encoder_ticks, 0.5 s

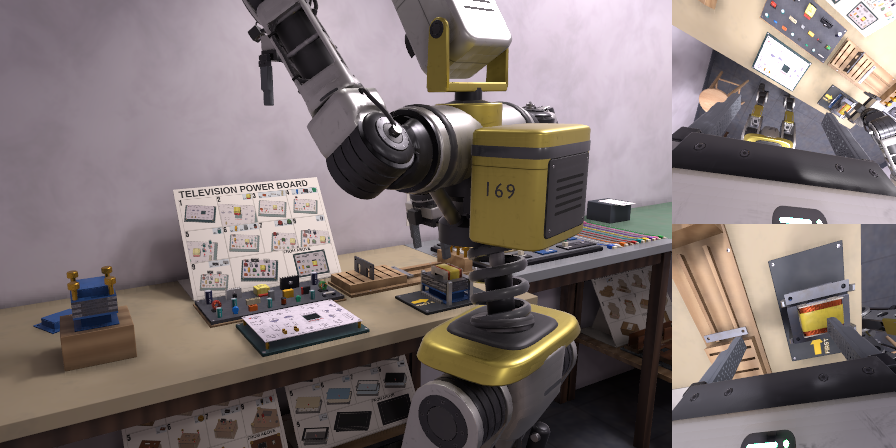R joints 96 73 -115 116 -102 80 -27, 353 -363 118, -6 -17 -98, -95 32 0, 110. L joints 142 1 -120 60 -33 98 -132, 441 10 492, 0 0 -100, 0 -100 0, 110. Torso joints 463. Base. Camera -434 783 489, 68 -70 -22, -72 -70 -2
3135,2877,735,3365,884,2963,1746,110,3660,2064,679,2729,1668,3162,544,110,463,0,0,2048

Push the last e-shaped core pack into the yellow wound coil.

3071,2440,744,2959,922,3120,1769,110,3660,2064,680,2730,1668,3162,544,110,463,0,0,2048
